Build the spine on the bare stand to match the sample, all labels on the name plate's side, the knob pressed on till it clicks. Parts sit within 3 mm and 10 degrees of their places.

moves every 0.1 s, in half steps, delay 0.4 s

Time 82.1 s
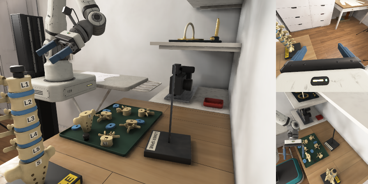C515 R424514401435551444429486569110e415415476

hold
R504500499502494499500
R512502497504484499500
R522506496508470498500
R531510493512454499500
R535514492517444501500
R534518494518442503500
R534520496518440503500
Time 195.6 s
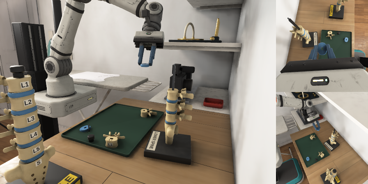C515 R511519411484581444403498526030e437444477

R538498431
R525508457
R515516479
R506512492
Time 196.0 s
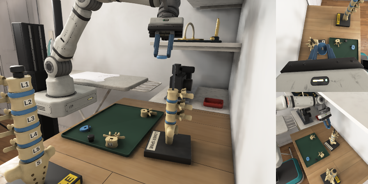C515 R523510388484582445403499526030e450455465

hold
hold
R498500501
hold
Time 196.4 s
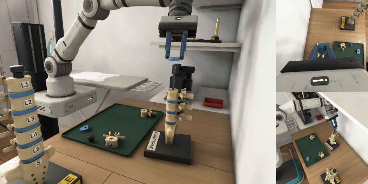C515 R529512378484581444403499526030e458465457

R500502500
R500504500498502501500
R500508500
R501510502500500500500
R498508501
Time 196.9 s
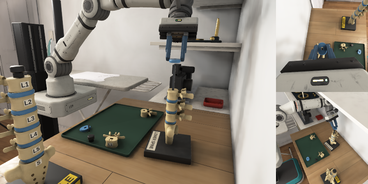C515 R529512378484581444403499526029e458465457

R498508501
R500510500
R500510500
R500508500
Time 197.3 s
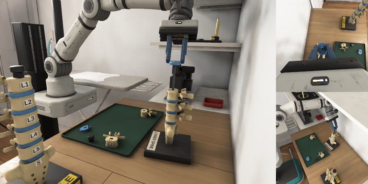C515 R529514378484581443403499526029e458465458

R500508500
hold
hold
hold
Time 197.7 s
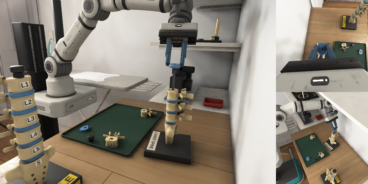C515 R529516378484581443403499526029e458465457

R498522501
R500546500
R500562500
R500566500
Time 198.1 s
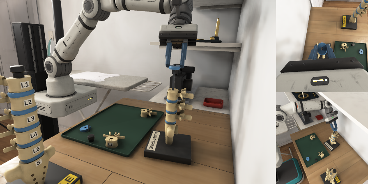C515 R529517378484581443403499526030e458465457

R498552501
R500534500500500500511
hold
R499504502
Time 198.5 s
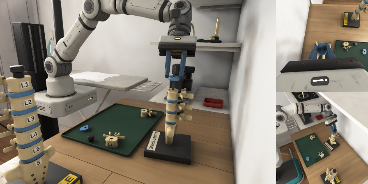C515 R529527378484581443403499526029e459466457

hold
hold
hold
R503480512
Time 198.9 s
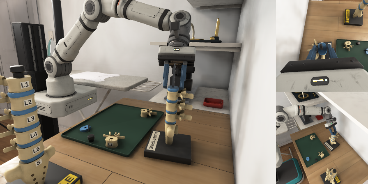C515 R529533378484581443403499526040e460467457

R507462525500498500513
R509450539500492500500
R508454548498482501500
R499470561497466503500
R490492574496452507500
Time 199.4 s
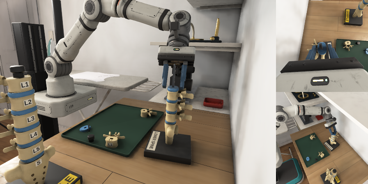C515 R529532379484581443403499526040e459466457

R482514576496444509500
R482528574498440509500
R479536571498438507500
R478540569498436507500
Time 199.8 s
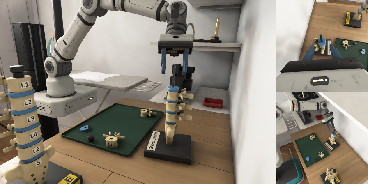C515 R531523389491580441401499512053e454458464

R480544566497436505500
R479548564499438502500
R479552564500438500500
R477554565500438500500
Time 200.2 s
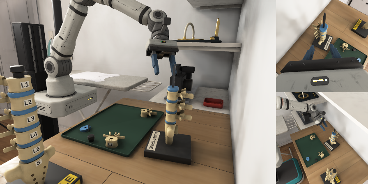C515 R527528404513579439405492470053e440446474

R478560567501438498500
R476566569503438497500
R474576570505440494500
R474582570506442492500
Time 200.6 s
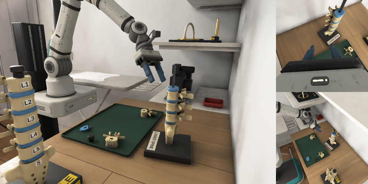C515 R522538418537578450429489430053e429440479

R476588561508450493500
R480588547511460495500
R489570528510474497500
R495546510
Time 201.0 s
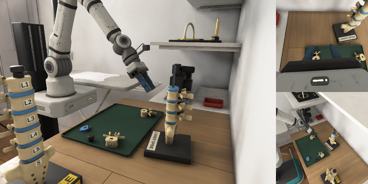C515 R517552433557578473467492406053e426439478

R499522502
hold
hold
hold
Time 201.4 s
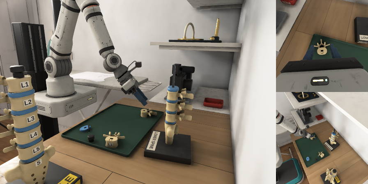C515 R513569443565576496495499400053e433444470

R500510500500496500500
R500524500
R499536498
R499542498
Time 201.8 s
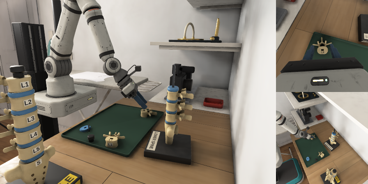C515 R512571443565576497496499400053e436445469

R500536500
R500524500500498500497
R500510500
hold
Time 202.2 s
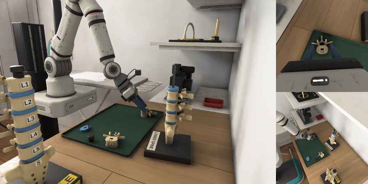C515 R512577443565576498498499400053e439448466

R500500500500502500497
hold
R498500501500500500497
hold
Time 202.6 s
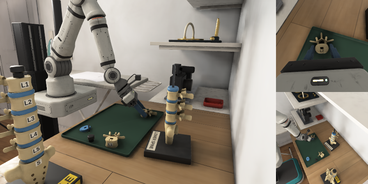C515 R512581443565576499499499400050e443451463

R500500500502500499497
hold
R500500500500500500497
R500500500500500500497
